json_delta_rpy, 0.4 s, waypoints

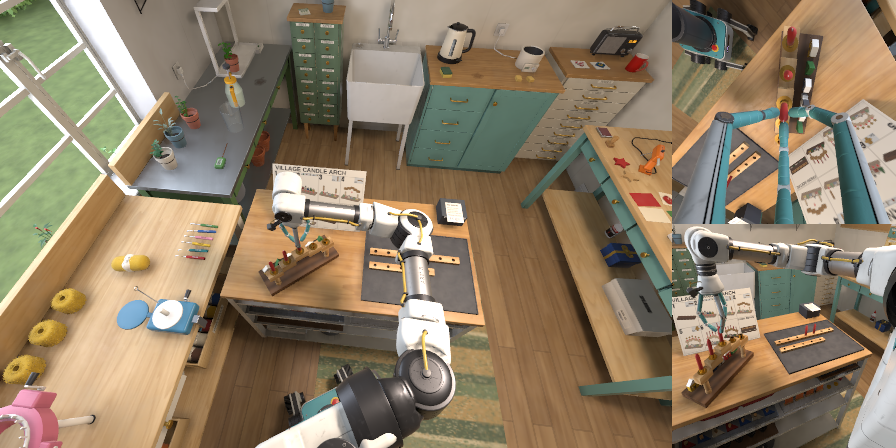R 595 -115 264, -1 0 -100, 97 -25 -2, 16, tips 0 -14 200, 12 7 200, -13 7 200. Base. Camera 56 -23 1174, 51 -23 -83, -40 -91 1

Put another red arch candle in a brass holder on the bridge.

{"arm": {"position": {"x": -15.2, "y": -52.5, "z": 50.7}, "rotation": {"roll": -0.1, "pitch": -0.6, "yaw": 0.0}, "grip": 0.15, "thumb": {"thumb_x": 0.0, "thumb_y": -5.7, "thumb_z": -0.1}, "index": {"index_x": 4.0, "index_y": 3.0, "index_z": 0.0}, "middle": {"middle_x": -4.0, "middle_y": 3.0, "middle_z": 0.0}}, "base": {"forward": 0.2, "left": 0.4, "turn_left": 0.0}}
